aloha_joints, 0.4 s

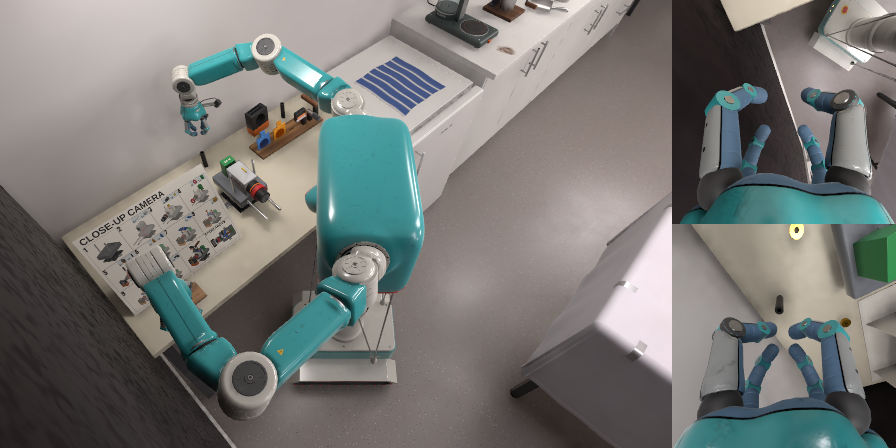R joints 86 63 -100 62 111 -73 -48, 559 -440 992, 0 1 -100, 49 87 1, 23, tips 0 -19 119, 16 0 118, 0 17 118, -18 0 119. L joints 86 73 -68 105 -77 95 -55, 442 302 1131, 0 0 -100, -29 -96 0, 53, tips 0 33 123, 33 0 123, 0 -33 123, -33 0 123. Torso joints 511. Base. Camera 126 678 2064, -4 -56 -83, -100 1 4
[1.502, 1.269, -1.187, 1.834, -1.336, 1.661, -0.964, 0.42, 0.000, 0.033, 0.123, 0.033, 0.000, 0.123, 0.000, -0.033, 0.123, -0.033, 0.000, 0.123, 1.498, 1.091, -1.737, 1.088, 1.937, -1.267, -0.840, 0.18, 0.000, -0.019, 0.119, 0.016, 0.000, 0.118, 0.000, 0.017, 0.118, -0.018, 0.000, 0.119, 0.511, 0.000, 0.000, 0.000]

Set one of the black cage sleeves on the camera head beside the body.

[1.504, 1.270, -1.186, 1.834, -1.333, 1.663, -0.964, 0.42, 0.000, 0.033, 0.123, 0.032, 0.000, 0.123, 0.000, -0.033, 0.123, -0.033, 0.000, 0.123, 1.379, 0.945, -1.762, 0.887, 1.960, -1.171, -0.919, 0.28, 0.000, -0.024, 0.123, 0.025, 0.000, 0.123, 0.000, 0.025, 0.123, -0.025, 0.000, 0.123, 0.509, 0.000, 0.000, 0.000]
